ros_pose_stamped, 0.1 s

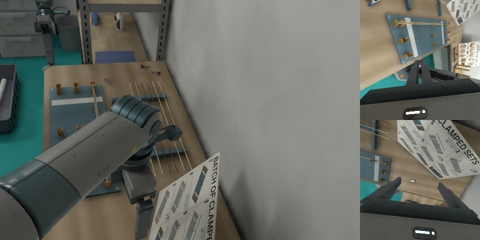R 395 -493 303, 0 0 -100, 0 -100 0, 128. L 328 325 146, -10 -70 -70, -15 -69 71, 9. Base. Camera 271 -829 917, 38 62 -69, 90 -41 14
right_pose: {position: {x: 0.3952, y: -0.4929, z: 0.3033}, orientation: {x: -1.000, y: 0.000, z: 0.001, w: 0.001}}
right_gripper: {position: 0.1280}
left_pose: {position: {x: 0.3276, y: 0.3246, z: 0.1459}, orientation: {x: 0.919, y: -0.090, z: -0.015, w: 0.384}}
left_gripper: {position: 0.0093}
base: {forward: 0.0000, left: 0.0000, turn_left: 0.000}

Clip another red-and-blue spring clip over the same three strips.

left_pose: {position: {x: 0.3467, y: 0.3001, z: 0.1485}, orientation: {x: 0.876, y: -0.249, z: 0.059, w: 0.410}}
left_gripper: {position: 0.0073}
base: {forward: 0.0000, left: -0.0001, turn_left: 0.000}
